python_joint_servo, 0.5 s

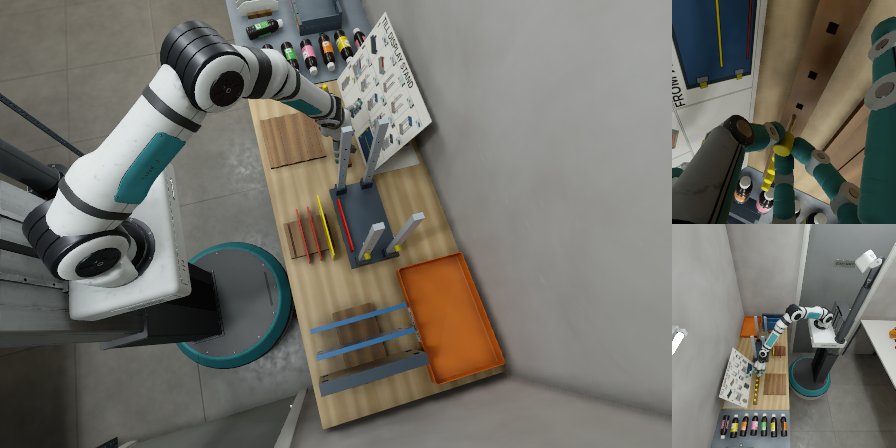R joints -28 59 88 47 14 -158, 638 353 83, 26 33 -91, -79 62 0, 9, tips 0 -13 146, 100 -33 139, 7 11 147, -7 10 146, -102 -33 139. Torso joints 838. Base. Camera 423 -254 1026, 11 29 -95, 96 -27 3
arm.servo_j([-0.481, 1.037, 1.531, 0.816, 0.243, -2.757])
arm.gripper.move(0.009)
arm.move_thumb(0.000, -0.013, 0.146)
arm.move_index(0.100, -0.033, 0.139)
arm.move_middle(0.007, 0.011, 0.147)
arm.move_ring(-0.007, 0.010, 0.146)
arm.move_little(-0.102, -0.033, 0.139)
torso.move(0.838)
base.move(0.000, 0.000, 0.000)

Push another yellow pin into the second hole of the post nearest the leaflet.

arm.servo_j([-0.478, 1.013, 1.522, 0.595, 0.296, -2.583])
arm.move_thumb(0.000, 0.014, 0.127)
arm.move_index(0.095, -0.031, 0.142)
arm.move_middle(-0.006, -0.011, 0.129)
arm.move_ring(0.007, -0.010, 0.130)
arm.move_little(-0.093, -0.030, 0.144)
